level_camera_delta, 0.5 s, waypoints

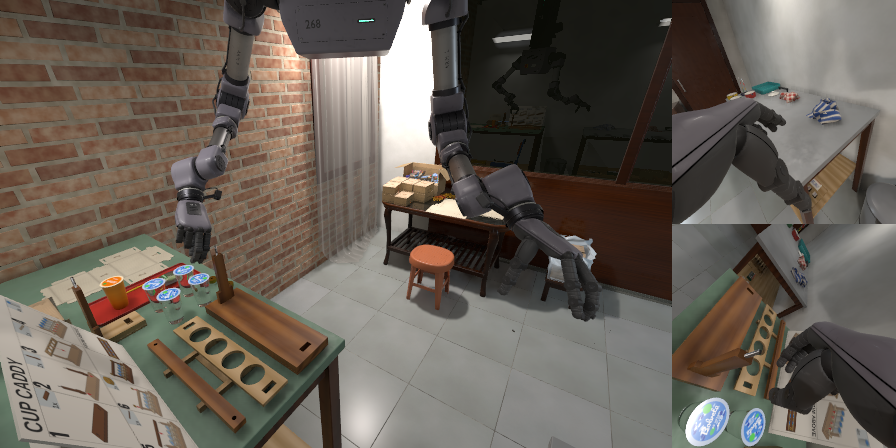R -377 382 691, -27 94 -22, 62 -1 -78, 32, tips 15 22 124, 22 69 125, 5 69 125, -12 42 61, -27 39 55. L 326 329 412, -27 87 -42, -53 23 82, 96, tips 15 12 123, 26 -105 124, 5 -106 125, -16 -106 122, -40 -102 103. Base. Camera 1380, -1 40 91, 100 3 0

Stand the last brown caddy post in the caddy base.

R401483436501567502502t500500500i500502500m500502500r500499505l500499504 L500500500 B500500500
